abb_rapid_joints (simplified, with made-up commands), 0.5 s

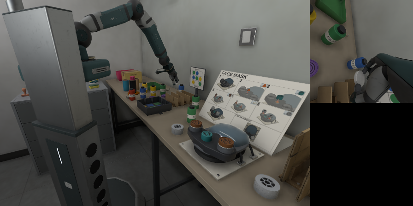R joints 25 61 87 -10 -32, 658 -289 117, 0 -36 -93, 100 0 0, 20, tips 17 22 107, 17 71 108, 6 44 67. Torso joints 781. Base. Camera -492 -613 420, 85 38 -36, 40 -92 -3
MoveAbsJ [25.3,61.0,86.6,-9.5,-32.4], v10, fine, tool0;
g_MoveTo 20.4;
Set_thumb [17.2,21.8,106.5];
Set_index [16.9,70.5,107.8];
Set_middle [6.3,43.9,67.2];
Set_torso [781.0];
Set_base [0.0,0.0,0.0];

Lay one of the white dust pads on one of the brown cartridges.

MoveAbsJ [33.6,54.7,100.7,-17.3,-32.5], v300, fine, tool0;
g_MoveTo 16.3;
Set_thumb [17.5,24.0,105.7];
Set_index [17.0,67.5,106.9];
Set_middle [6.3,43.9,66.1];
Set_base [0.1,0.0,0.0];
